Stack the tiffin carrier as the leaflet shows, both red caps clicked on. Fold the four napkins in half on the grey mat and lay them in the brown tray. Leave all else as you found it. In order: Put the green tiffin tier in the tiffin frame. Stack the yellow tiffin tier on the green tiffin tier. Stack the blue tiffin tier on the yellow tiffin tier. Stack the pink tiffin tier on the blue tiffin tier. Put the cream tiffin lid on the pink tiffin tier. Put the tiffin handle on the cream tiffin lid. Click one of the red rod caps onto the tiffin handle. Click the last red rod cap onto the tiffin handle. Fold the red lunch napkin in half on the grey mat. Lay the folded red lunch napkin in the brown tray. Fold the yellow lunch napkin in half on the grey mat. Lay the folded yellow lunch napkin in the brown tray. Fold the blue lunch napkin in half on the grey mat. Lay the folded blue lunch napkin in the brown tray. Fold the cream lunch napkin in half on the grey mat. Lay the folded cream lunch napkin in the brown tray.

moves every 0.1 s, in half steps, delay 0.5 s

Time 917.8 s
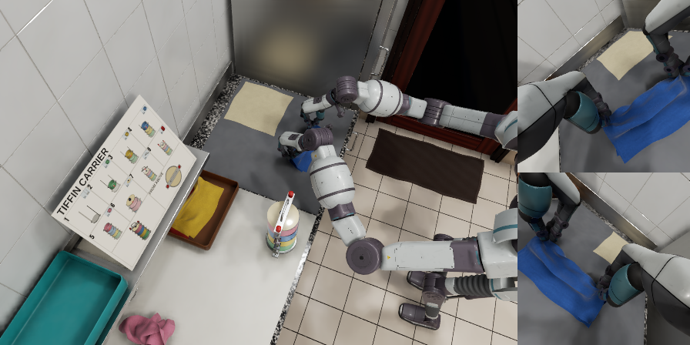C559 R559864533500600500403500523000t519544652i530558653m507561655e691851535 L535866491500600500584500445000t521455653i531440654m506443653e593838371

R496460501 L503460497501502503500
R496460501499498502500 L503460497
R494460500501498503500 L505462498499504502500
R493458502501498503500 L504458499
R495460502501498503500 L503460497501502503500
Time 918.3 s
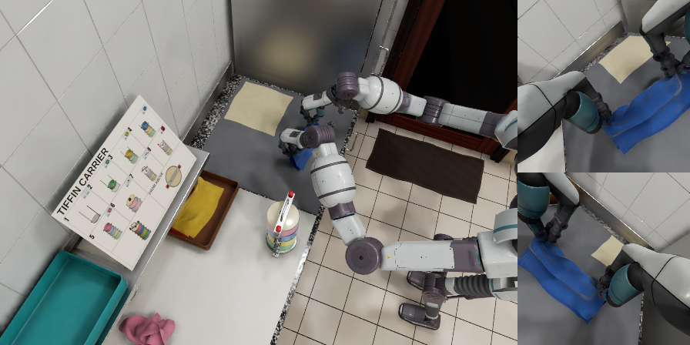C559 R558857533499600501402499522000t519544652i530558653m507561655e689849536 L535860491499600501583501444000t521455653i531440654m506443653e592836371

R495460502 L505460498501502503500
R496462501502496501500 L503464497
R496468501 L504468499499502502500
R496476501 L503478499500502500500
R497484501499500502500 L502484501502502501500
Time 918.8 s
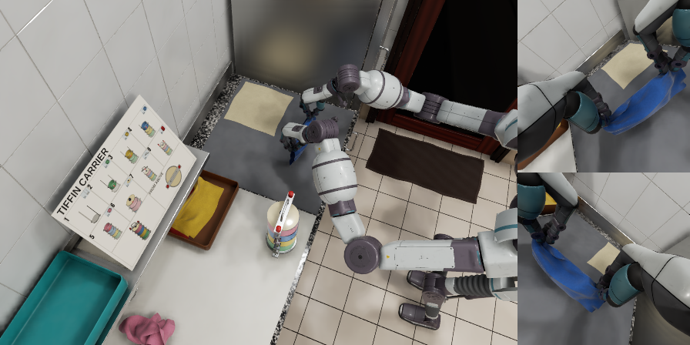C559 R556847533497600501402497520000t519544652i530558653m507561655e686845537 L536849491497600501582503442000t521455653i531440654m506443653e590832370

hold
R500498500 L500496500
hold
hold
R500500500
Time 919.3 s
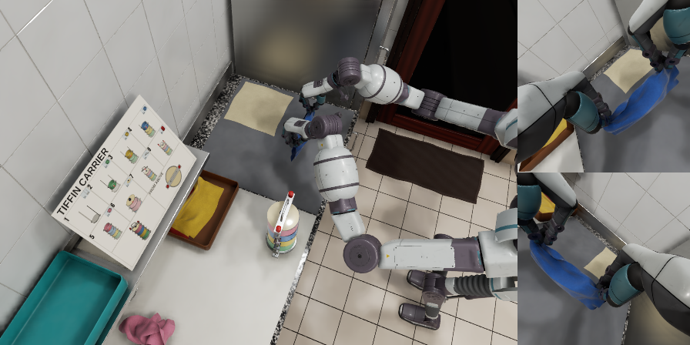C559 R555839533496600502402496518000t519544652i530558653m507561655e683841538 L537842490496600502581504441000t521455653i531440654m506443653e588829370

hold
hold
hold
hold
hold
